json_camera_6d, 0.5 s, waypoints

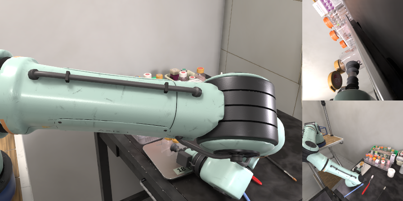R 63 134 879, -64 -28 72, -16 96 23, 40. Camera 570, -1 -89 -46
{"arm": {"position": [0.063, 0.134, 0.879], "rotation": [0.751, -0.033, 0.660, -0.158, 0.961, 0.228], "gripper": 0.040}}

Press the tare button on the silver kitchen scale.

{"arm": {"position": [0.076, 0.139, 0.865], "rotation": [0.749, 0.005, 0.663, -0.079, 0.994, 0.081], "gripper": 0.040}}
